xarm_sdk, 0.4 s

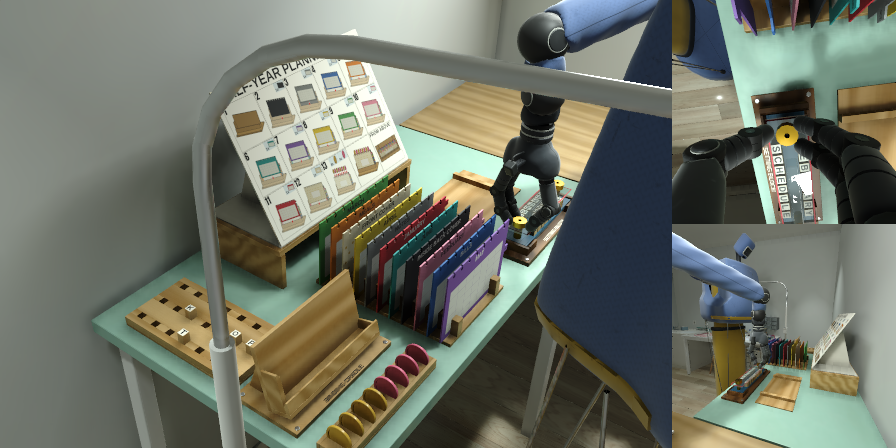R 538 -224 73, 0 1 -100, 99 17 0, 23, tips 0 -24 176, 15 21 177, -15 24 178. Base. Camera -278 716 856, 71 -44 -56, -53 -85 0
arm.set_servo_cartesian([538.1, -223.8, 72.8, -179.9, -0.5, 99.7])
arm.set_gripper_position(131)
arm.move_thumb(0.0, -23.6, 176.4)
arm.move_index(15.2, 20.7, 177.5)
arm.move_middle(-15.2, 24.0, 178.0)
base.move(0.0, 0.0, 0.0)

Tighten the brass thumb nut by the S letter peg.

arm.set_servo_cartesian([539.7, -225.5, 75.6, -180.1, -0.4, 126.0])
arm.set_gripper_position(135)
arm.move_thumb(0.0, -22.1, 176.3)
arm.move_index(15.2, 21.1, 177.5)
arm.move_middle(-15.2, 21.5, 177.9)
